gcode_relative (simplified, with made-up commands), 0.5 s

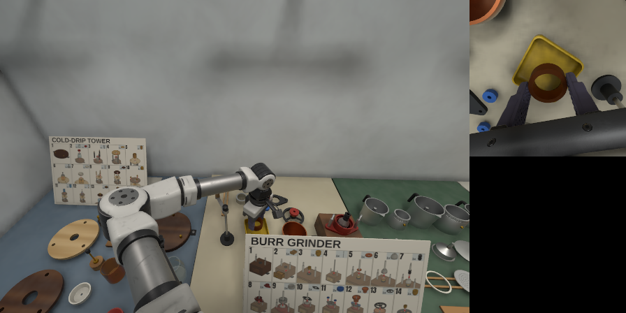R 715 -44 840, 1 1 -100, -80 60 0, 49. Base. Camera 257 6 1476, 80 5 -60, 6 -100 0

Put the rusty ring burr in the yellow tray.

G91 G1 X-1.8 Y-2.7 Z-35.1 A0.1 B0.1 C0.0 S64.2
